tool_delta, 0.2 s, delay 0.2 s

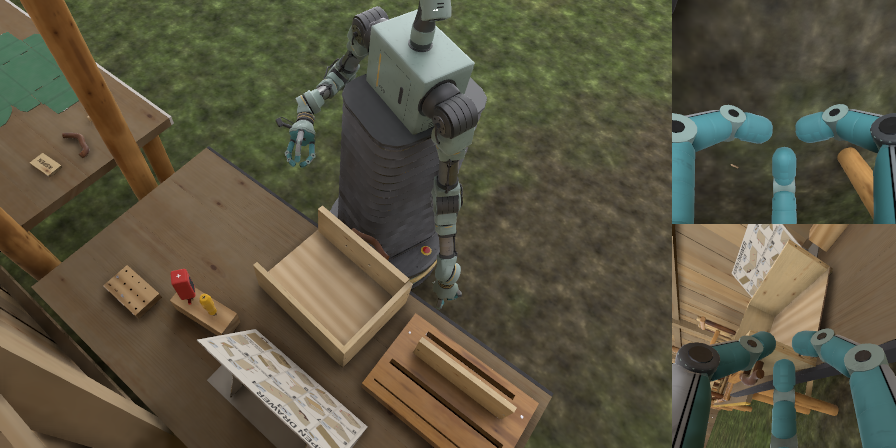R -100 1231 983, -12 9 -99, 1 100 9, 16, tips 0 -16 147, 14 8 147, -13 8 147. L 468 1788 736, 15 99 -5, 99 -15 -1, 20, tips 0 18 132, 15 -9 132, -15 -9 132. Base. Camera 2141, 2 86 52, 100 -2 0

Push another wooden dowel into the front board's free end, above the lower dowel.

R500500500500500500501t500500500i500500500m500500500 L500500500500500500501t500500500i500500500m500500500 B498546426
